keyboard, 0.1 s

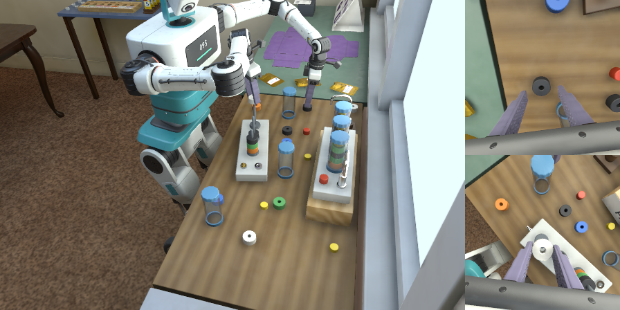R 28 764 1209, 15 98 9, 48 1 -88, 41. L 274 894 1368, -14 99 2, -19 0 -98, 64. Base. Camera 946, -5 66 75, 100 7 0

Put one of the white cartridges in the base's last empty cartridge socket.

R> f7 x10 L> f2
